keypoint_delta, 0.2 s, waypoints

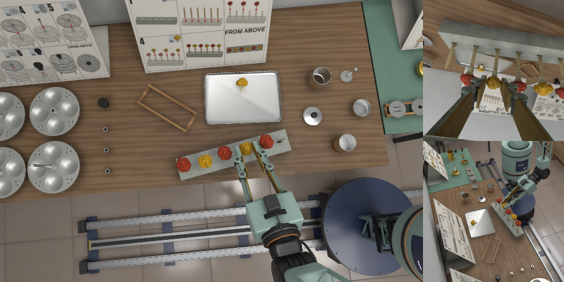R 103 837 78, -23 50 84, -96 0 -27, 38. Base. Camera 1807, 0 99 13, 100 0 0

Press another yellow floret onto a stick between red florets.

R500496500496500499504500501 B500500500
